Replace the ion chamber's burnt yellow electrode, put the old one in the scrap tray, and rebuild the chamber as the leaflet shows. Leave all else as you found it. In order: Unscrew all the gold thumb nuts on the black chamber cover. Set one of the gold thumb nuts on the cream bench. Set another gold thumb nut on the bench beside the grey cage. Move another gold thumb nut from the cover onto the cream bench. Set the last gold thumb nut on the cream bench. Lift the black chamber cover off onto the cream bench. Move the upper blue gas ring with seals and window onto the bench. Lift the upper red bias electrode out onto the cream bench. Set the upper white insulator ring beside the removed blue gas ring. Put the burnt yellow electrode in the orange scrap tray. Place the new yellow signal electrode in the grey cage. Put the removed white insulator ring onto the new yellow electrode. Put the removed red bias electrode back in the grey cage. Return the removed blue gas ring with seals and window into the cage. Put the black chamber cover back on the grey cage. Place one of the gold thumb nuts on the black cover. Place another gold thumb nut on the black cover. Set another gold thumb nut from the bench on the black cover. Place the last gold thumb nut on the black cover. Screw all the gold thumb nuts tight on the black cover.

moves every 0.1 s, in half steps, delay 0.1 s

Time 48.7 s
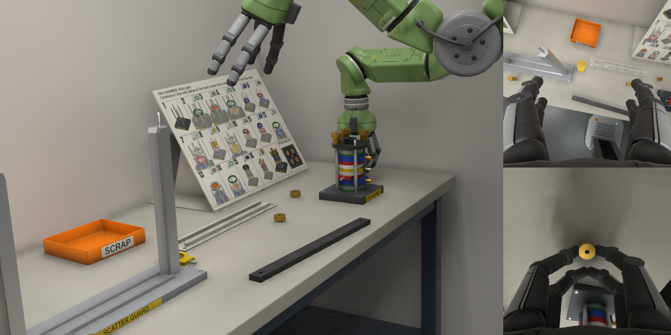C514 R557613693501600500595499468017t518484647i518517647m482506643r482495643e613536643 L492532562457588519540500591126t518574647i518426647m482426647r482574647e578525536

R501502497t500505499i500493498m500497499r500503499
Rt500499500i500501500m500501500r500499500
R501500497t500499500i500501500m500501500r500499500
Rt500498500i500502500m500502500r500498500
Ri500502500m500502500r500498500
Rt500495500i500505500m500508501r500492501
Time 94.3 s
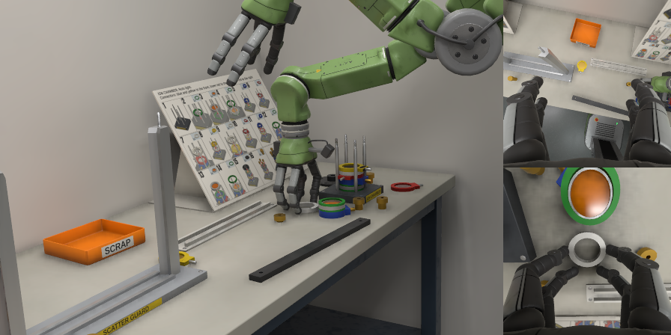C514 R517616640501600500445500417053t518466647i518534647m482522645r482478645e588527626 L492532561457588519540500591126t518574647i518426647m482426647r482574647e578524536

Rt500499499i500502500m500502500r500498500
Rt500499499i500503500m500503500r500497500
Rt500497500i500505500m500505500r500495500
Rt500493500i500509500m500513501r500487501
Rt500495500i500511500m500513501r500487501
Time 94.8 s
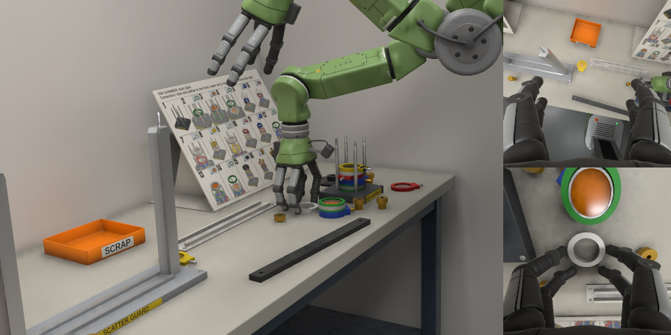C514 R516616640500600500445500417059t518462646i518536646m482528645r482472645e588527626 L492533561457588519540500591126t518574647i518426647m482426647r482574647e578524536

R504494499t500498500i500511501r500489501
R506476498t500502500m500507501
R505452503t500501501i500501501m500504501r500496501
R508426506t500501500i500496500
R513408508i500494500
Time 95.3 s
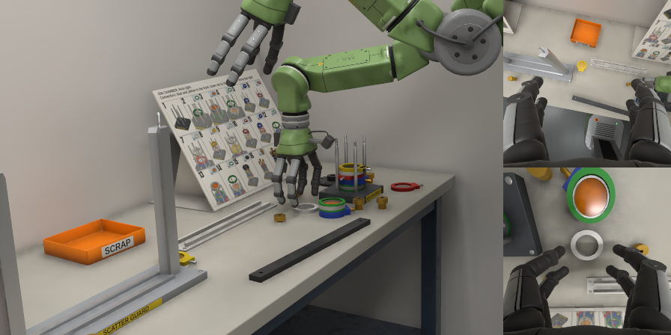C514 R517607641500600500445500417070t518460647i518545647m482539647r482460647e592529626 L491533561457588519540500591126t518574647i518426647m482426647r482574647e578524536

R519400513i500495500
R523400518
R526404523e515478508
R531406525
R537410530
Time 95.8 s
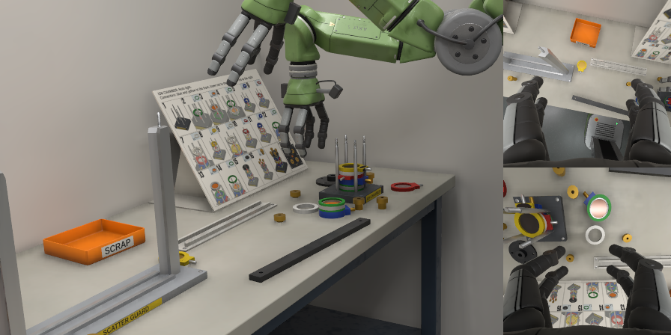C514 R523580646499600500445500417064t518460646i518541647m482540647r482460647e598527627 L492533561457588519540500591126t518574647i518426647m482426647r482574647e578524536

R543414534
R549420541
R555434547
R564466555
R564506553
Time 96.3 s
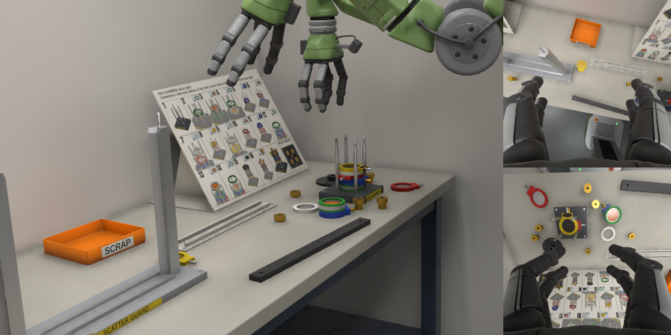C514 R537562657499600500445500417064t518460646i518541647m482540647r482460647e607522630 L492532561457588519540500591126t518574647i518426647m482426647r482574647e578524536

R548552539
R531584524
R514598512
R506600506
R504600501501502502500
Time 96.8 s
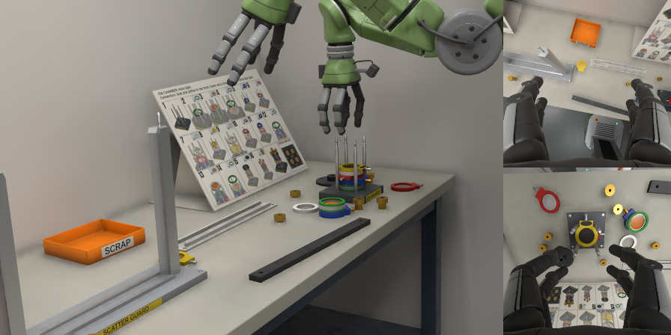C514 R544584663501600500445500417064t518460646i518541647m482540647r482460647e613532630 L492532562457588519540500591126t518574647i518426647m482426647r482574647e578524536

R504590499
R504570499
R502548499t500504500i500496500m500496500r500504500
R502524499t500509500i500491500m500490500r500509500
R502506499t500512500i500488500m500488500r500512500
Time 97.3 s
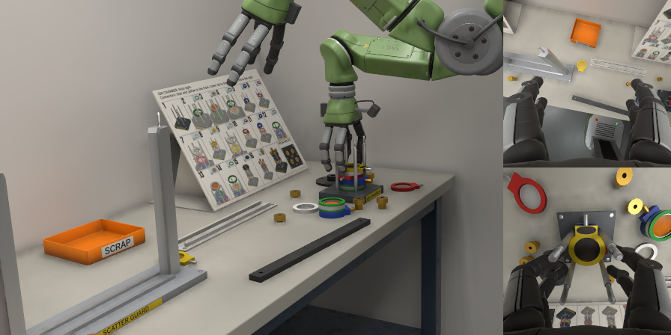C514 R544601663500600500444500417058t518464646i518538647m482536647r482463647e614537630 L492532562457588519540500591126t518574647i518426647m482426647r482574647e578524536

R502500499t500512500i500488500m500488500r500512500
Rt500501499i500497499m500498499r500501499
R502500499t500504498i500491497m500496498r500503498
Rt500505498i500490497m500497498r500503498
Rt500508499i500489498m500494499r500506499
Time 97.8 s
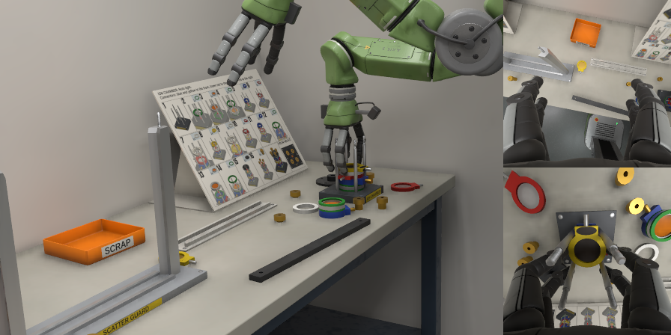C514 R545601663500600500444500417052t518466646i518534646m482526645r482473645e614537630 L492532561457588519540500591126t518574647i518426647m482426647r482574647e578524536

hold
R502486499
R502468499
R502444499
R502426499
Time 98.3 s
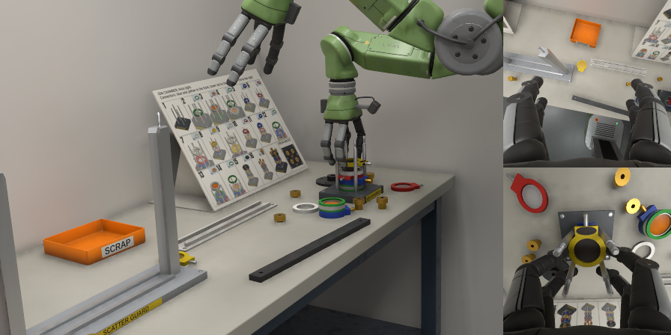C514 R545594663500600500444500417052t518467647i518534646m482522645r482477645e614536630 L492532562457588519540500591126t518574647i518426647m482426647r482574647e578524536

R503412501500502500500e491466505
R501408504500506500500
R501412516500514500500
R500422538500520500500
R498448559500524500500
